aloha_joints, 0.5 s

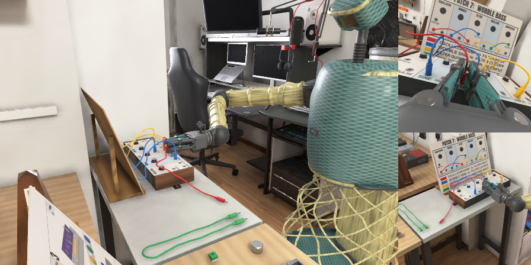R joints 79 43 85 122 -17 60 97, 798 -8 80, 94 35 0, 35 -94 0, 10. Torso joints 471. Base. Camera 846 1029 471, -15 -94 -31, -99 16 -1
[1.384, 0.757, 1.484, 2.138, -0.289, 1.045, 1.688, 0.09, 0.471, 0.000, 0.000, 0.000]

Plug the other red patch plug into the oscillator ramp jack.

[1.385, 0.763, 1.483, 2.152, -0.288, 1.053, 1.686, 0.22, 0.472, 0.000, 0.000, 0.000]
